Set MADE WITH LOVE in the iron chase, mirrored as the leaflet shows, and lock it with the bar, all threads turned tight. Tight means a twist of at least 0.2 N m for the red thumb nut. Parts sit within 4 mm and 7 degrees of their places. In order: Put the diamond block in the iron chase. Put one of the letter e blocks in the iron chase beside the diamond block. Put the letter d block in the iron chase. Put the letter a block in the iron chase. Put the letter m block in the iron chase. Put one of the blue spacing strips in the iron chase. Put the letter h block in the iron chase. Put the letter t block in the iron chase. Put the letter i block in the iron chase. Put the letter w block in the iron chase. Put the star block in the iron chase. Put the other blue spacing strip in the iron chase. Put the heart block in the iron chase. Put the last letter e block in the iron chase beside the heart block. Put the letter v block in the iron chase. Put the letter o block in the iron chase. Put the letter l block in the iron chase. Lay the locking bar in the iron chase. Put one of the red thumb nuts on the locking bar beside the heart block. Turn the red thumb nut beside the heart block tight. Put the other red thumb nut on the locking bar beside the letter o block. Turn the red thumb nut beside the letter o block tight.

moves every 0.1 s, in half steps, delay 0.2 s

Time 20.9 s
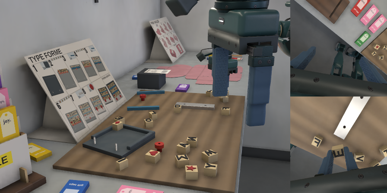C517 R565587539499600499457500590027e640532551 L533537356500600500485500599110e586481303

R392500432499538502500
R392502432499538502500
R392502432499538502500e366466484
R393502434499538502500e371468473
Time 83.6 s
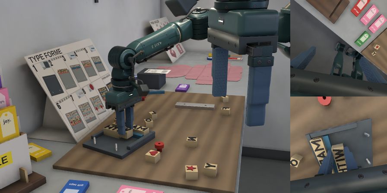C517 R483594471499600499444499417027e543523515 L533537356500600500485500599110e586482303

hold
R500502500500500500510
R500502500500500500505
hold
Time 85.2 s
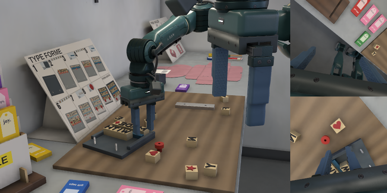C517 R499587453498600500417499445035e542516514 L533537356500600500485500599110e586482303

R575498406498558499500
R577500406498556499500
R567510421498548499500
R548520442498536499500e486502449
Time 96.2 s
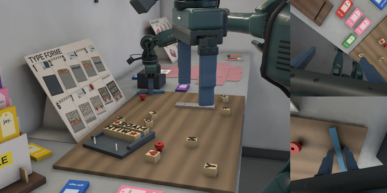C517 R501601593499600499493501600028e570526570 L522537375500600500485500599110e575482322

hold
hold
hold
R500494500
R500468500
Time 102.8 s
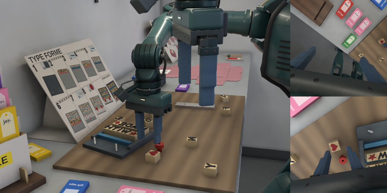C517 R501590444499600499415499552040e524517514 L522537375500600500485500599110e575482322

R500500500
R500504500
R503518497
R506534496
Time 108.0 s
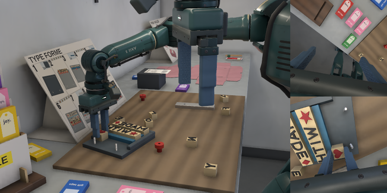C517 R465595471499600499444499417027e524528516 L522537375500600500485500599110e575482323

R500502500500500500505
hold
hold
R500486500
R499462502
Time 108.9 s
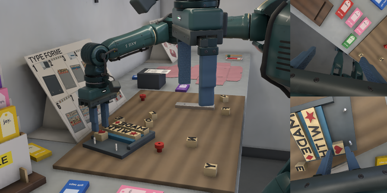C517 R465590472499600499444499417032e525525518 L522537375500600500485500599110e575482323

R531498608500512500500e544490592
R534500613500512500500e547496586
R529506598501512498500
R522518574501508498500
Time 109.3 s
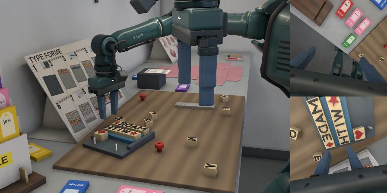C517 R470587490498600499438498421040e531522534 L522537375500600500485500599110e575482323

R514522545501504498500
hold
R500502504
R500500500
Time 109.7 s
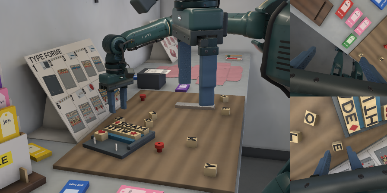C517 R475590507499600499434499425040e539523546 L522537375500600500485500599110e575482322

hold
R501510498
R503526493
R503536493
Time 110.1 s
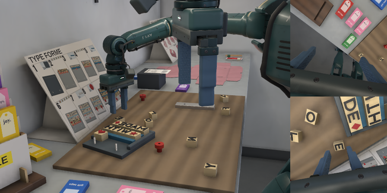C517 R475591507499600499434499425040e539523546 L522537375500600500485500599110e575482322

R502534496
R501524498
R501514498
R500506500499500502478
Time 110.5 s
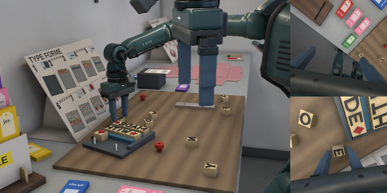C517 R475597506499600499433499425040e538526545 L522537375500600500485500599110e575482323

hold
R500500500
hold
hold
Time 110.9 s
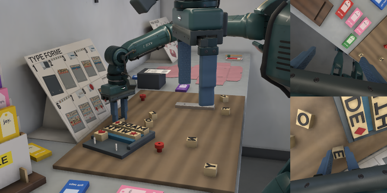C517 R475599506499600499434498425027e538527545 L522537375500600500485500599110e575482323

hold
R500486500
R500462500
R497444486
R494442463501498498500
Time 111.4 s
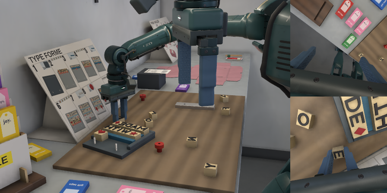C517 R475598506499600499434498425027e538526545 L522537375500600500485500599110e575482323

R490456429501492498500
R486478397500488500500
R485494379500488500500
R484500375500488500500e458494413
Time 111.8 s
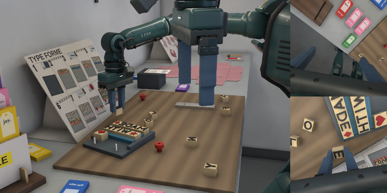C517 R474587498499600499435499424027e536522542 L522537375500600500485500599110e575482323

R488506391499490502500e462498418
R490514418499492502500
R495518450
R498510480500498500500
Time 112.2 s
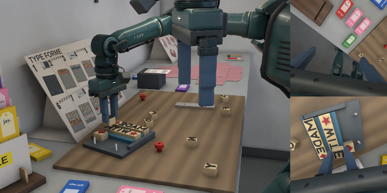C517 R472586473499600500442499418027e527521524 L522537375500600500485500599110e575482323

hold
hold
R501508503
R501518503
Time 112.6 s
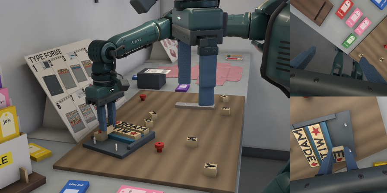C517 R471588466499600500444499417027e525523518 L522537375500600500485500599110e575482323

R499528502
R499530502
R498524504
R498514506
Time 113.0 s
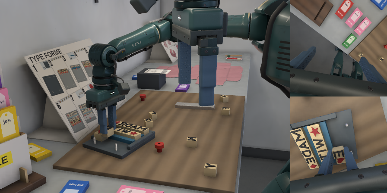C517 R471592467499600500444499417027e525525518 L522537375500600500485500599110e575482323

R498508504
R499504502
hold
hold
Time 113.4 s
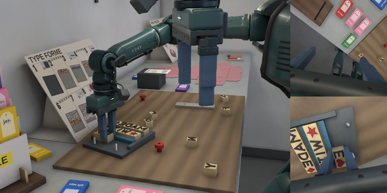C517 R471595467499600500444499417027e525527518 L522537375500600500485500599110e575482323

R499500502500500500510
R499500502500500500505
hold
hold
R501496498
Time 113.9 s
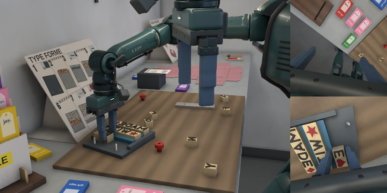C517 R470595468499600499444499417034e525527519 L522537375500600500485500599110e575482323

R501476498
R503456503
R515458521499512502500
R531470541499524502508
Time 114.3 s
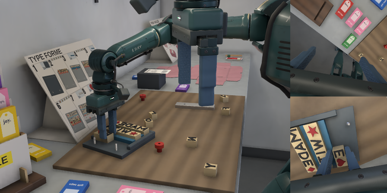C517 R470594468499600499444499417032e525526519 L521537375500600500485500599110e575482323

R551486564500538500500
R567494584500550500500
R578500590500556500500
R579500591500556500500
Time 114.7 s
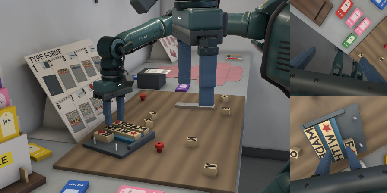C517 R477587476498600499431498427040e529521530 L522537375500600500485500599110e575482323

R580500589500556500500
R583500588500556500500e581494581
R585500587501556498500e590492576
R586500585501556498500
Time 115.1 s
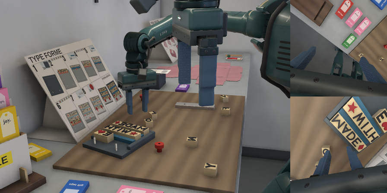C517 R494587495497600500408497461040e544520551 L522537375500600500485500599110e575482323

R588500581499558497500
R590500582498556499500
R591500583500556500500
R593500579501556498500
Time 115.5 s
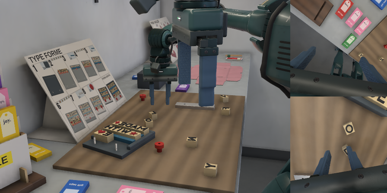C517 R512587513498600500400498502040e565520567 L522537375500600500485500599110e575482323

R592500577501556498500
R594500575501556498500
R595500574501556498500
R597500574501556498500
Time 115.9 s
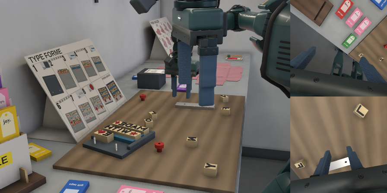C517 R532587530498600500410498543040e593525575 L522537375500600500485500599110e575482323

R598500573501556498500e643532463
R599498571501556498500
R598498566498554499500
R596502565499554497500e612518433
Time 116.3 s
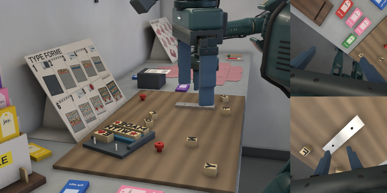C517 R552587546498600500435499576040e624531571 L522537375500600500485500599110e575482323

R578512552501544498500
R555522535501530498500
R527518520501514498500
hold
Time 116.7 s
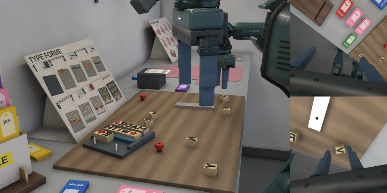C517 R571588559498600499468500595040e648535558 L522537375500600500485500599110e575482322

R500500500
hold
R500502500
R496510494
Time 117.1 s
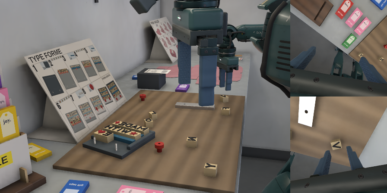C517 R575591562499600499474500597040e651535556 L522537375500600500485500599110e575482322

R494518489
R495524491
R499528497e500506500
R500530500e503508499
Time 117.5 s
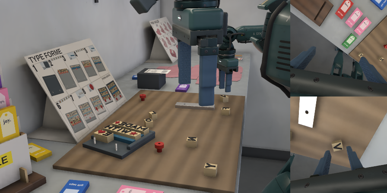C517 R574592561499600499474500596040e650535556 L522537375500600500485500599110e575482323

R500528500e500506500
R500518500
R500508500500500500478
hold
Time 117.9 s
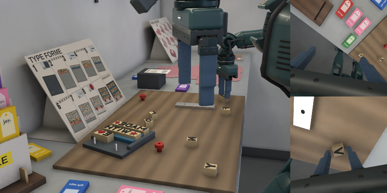C517 R574599560499600499474500597040e649536556 L522537375500600500485500599110e575482323

hold
hold
R500496500
R500476500
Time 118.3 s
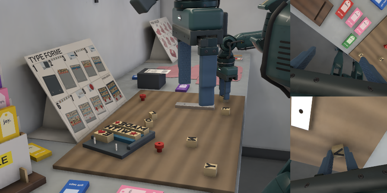C517 R574600560499600499474500597027e649536557 L522537375500600500485500599110e575482323

R496454498
R477444488500504500500e481500516
R453446477500510500500e455500536
R423462462500516500500e420494558
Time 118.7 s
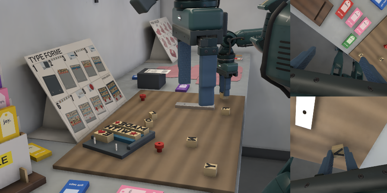C517 R574595560499600499474500597027e650535556 L522537375500600500485500599110e575482323

R404480450499518502500e395490565
R394492443499520502500e375482563
R396498438499520502500
R397500434499520502500
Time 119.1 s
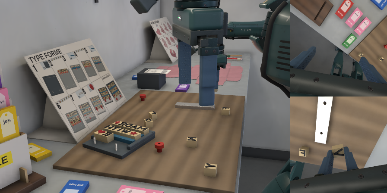C517 R559586552499600500484500599027e634534567 L522537375500600500485500599110e575482323

R401502431499522502500
R403502430499522502500
R407500427499520502500
R408500423497520501500e366466478
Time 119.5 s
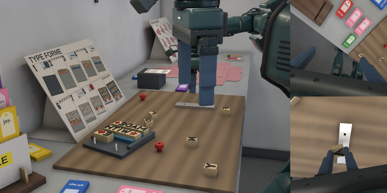C517 R537586538499600500499500600027e603527575 L522537375500600500485500599110e575482323

R410500420497520501500
R412500419499522502500
R416502416499522502500
R418502415499520502500
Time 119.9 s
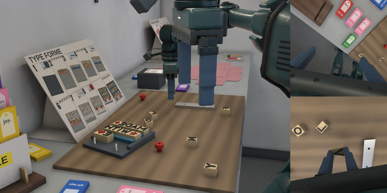C517 R518585522500600499515501599027e574520571 L522537375500600500485500599110e575482323

R420500411499520502500
R425500409499520502500
R427500405499520502500
R432502403500522500500e424498412
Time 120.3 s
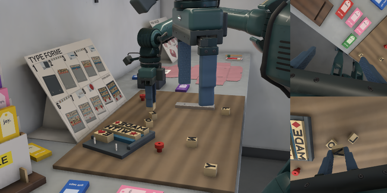C517 R500586503499600500530501595027e551518558 L522537375500600500485500599110e575482323

R434500402500522500500e432498407
R437500401499520502500e439502401
R443502401499520502500e450504401
R457512420499516502500
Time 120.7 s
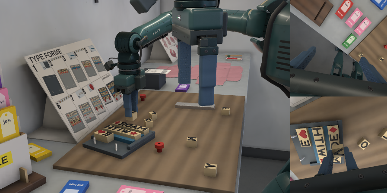C517 R485586482500600500545500589027e534517538 L522537375500600500485500599110e575482323

R470518447499510502500
R485514474
R494506493500502500500
hold
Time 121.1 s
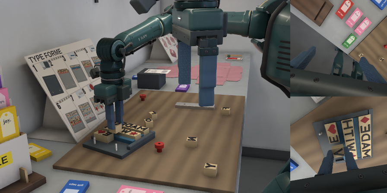C517 R476588465499600500555501584027e525519520 L522537375500600500485500599110e575482323

hold
R499508502498500499500
R499516502
R499526502
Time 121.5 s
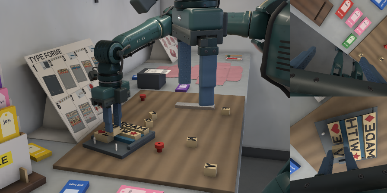C517 R475588464499600500556501583027e525520519 L522537375500600500485500599110e575482323

R499530502
R501524503
R500514504
R498508504
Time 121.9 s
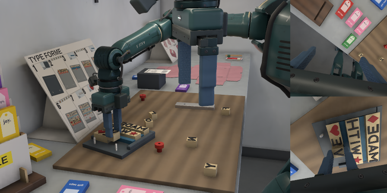C517 R475593464499600499556501583027e525523519 L522537375500600500485500599110e575482322

R499504502
hold
hold
R500500500501502498510
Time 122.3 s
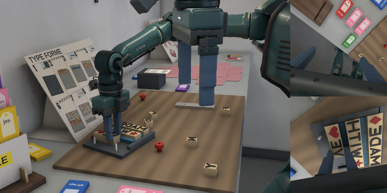C517 R475595465499600499556502583027e525524519 L522537375500600500485500599110e575482322

R500502500501502498505
R500502500500500500500
R500500500
R500486500
R500462500
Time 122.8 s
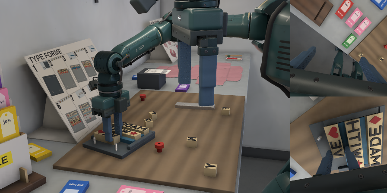C517 R475596465500600499556501583032e525524519 L522537375500600500485500599110e575482323

R507454509500494500500
R519466527500482500500
R531482550500468500508
R544492572500456500500
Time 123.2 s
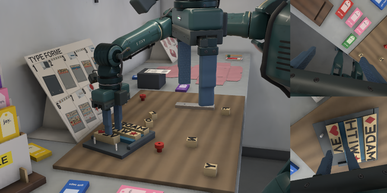C517 R476589465500600499555501584032e525521521 L522537375500600500485500599110e575482323

R555498583500448500500
R559500587500446500500
R559498587500444500500
R558498586500444500500
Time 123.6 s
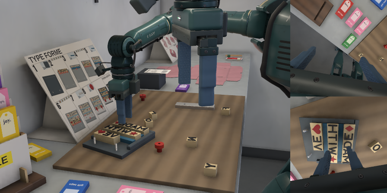C517 R485587479499600499527501596040e532519536 L522537375500600500485500599110e575482322

R549506574502452501500
R537520556503464499500
R523522533501478498500
R511512515
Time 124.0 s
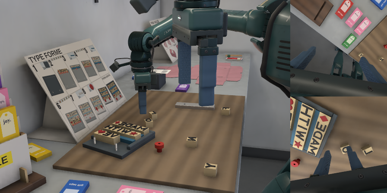C517 R497587497499600499488501599040e546519554 L522537375500600500485500599110e575482322

hold
hold
hold
hold
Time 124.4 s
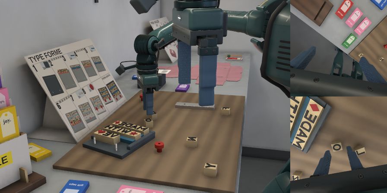C517 R500590502499600499478501598040e550520557 L522537375500600500485500599110e575482322

R500518496
R501536492e490506492
R503540493
R502532496500498500500
R500520500
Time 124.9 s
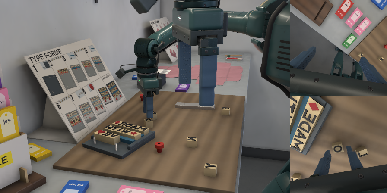C517 R500594501500600499478501598040e548521556 L522537375500600500485500599110e575482323

R500510500500500500478
hold
hold
hold
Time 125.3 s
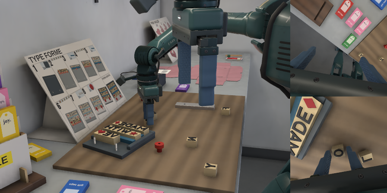C517 R500599501500600499478501597034e547523555 L522537375500600500485500599110e575482323

R500496500
R499476502
R499452497500502500500
R491442481500512500500
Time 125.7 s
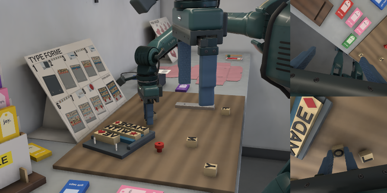C517 R500599501500600499478501597027e547523555 L522537375500600500485500599110e575482323

R480446459500524500500
R465466434500538500500
R456484413500548500500
R454496406500554500500
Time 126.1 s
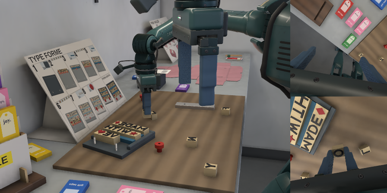C517 R498588496499600499487501599027e546519553 L522537375500600500485500599110e575482323

R453498405500556500500e444494416
R454502407500556500500
R455504410500554500500
R465512427499542502500
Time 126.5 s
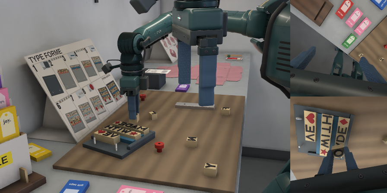C517 R488586477500600499525501597027e533518537 L522537375500600500485500599110e575482323

R476518449499530502500
R488514476
hold
hold
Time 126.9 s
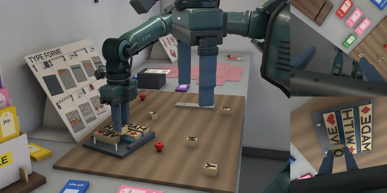C517 R481588461500600499554501584027e526519521 L522537375500600500485500599110e575482323

R500500500500500500500
hold
hold
R499508502
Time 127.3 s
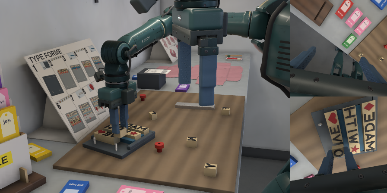C517 R480588460499600499556501583027e525520520 L522537375500600500485500599110e575482323

R499518502
R499528502
R500530500
R499524502
